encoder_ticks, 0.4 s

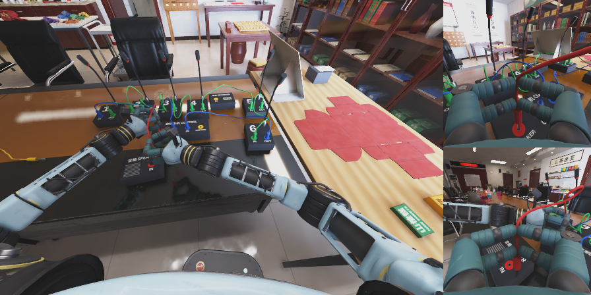R joints 46 7 -72 97 24 -16 112, 428 258 160, 31 95 -3, 95 -31 0, 0, tips 19 -8 109, 19 8 109, -19 8 109, -19 -8 109. L joints 11 64 -23 100 -3 7 153, 616 311 130, 90 -43 -4, -43 -90 -3, 0, tips 19 8 109, 19 -9 109, -19 -8 109, -19 8 109. Torso joints 575. Base. Head 4 50. Camera 130 7 510, 64 4 -77, 7 -100 0
2569,2127,1228,3155,2319,1864,3323,0,19,-8,109,19,8,109,-19,8,109,-19,-8,109,2175,2774,1788,3182,2019,2129,3790,0,19,8,109,19,-9,109,-19,-8,109,-19,8,109,575,0,0,2048,2094,2617

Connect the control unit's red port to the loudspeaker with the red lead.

2569,2127,1228,3155,2319,1864,3323,0,19,-3,106,19,2,105,-19,3,106,-19,-3,106,2170,2763,1789,3174,2015,2135,3782,0,19,3,106,19,-3,105,-19,-2,105,-19,1,104,575,0,0,2048,2096,2617
